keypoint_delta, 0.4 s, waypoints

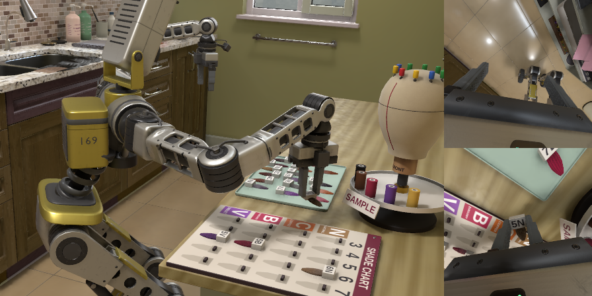R 239 495 1230, 0 100 1, 91 0 41, 29. L -40 388 1954, 0 100 0, 35 0 -94, 110. Base. Camera 568, 2 31 95, 100 -5 0

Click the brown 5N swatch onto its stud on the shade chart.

R504500423528501527476501473 L500500500 B500500500
